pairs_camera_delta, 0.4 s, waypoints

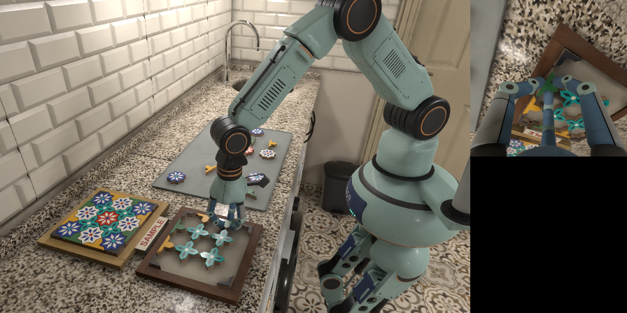R -17 169 820, -3 86 52, -29 49 -82, 17, tips 0 -16 146, 14 8 146, -15 8 146. Base. Camera 596, 3 -86 -51

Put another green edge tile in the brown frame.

position x=+0 y=-1 z=+2 grip=+8 thumb thumb_x=+0 thumb_y=-4 thumb_z=+0 index index_x=+3 index_y=+2 index_z=+0 middle middle_x=-3 middle_y=+2 middle_z=+0 | base forward=+0 left=+0 turn_left=+0.0
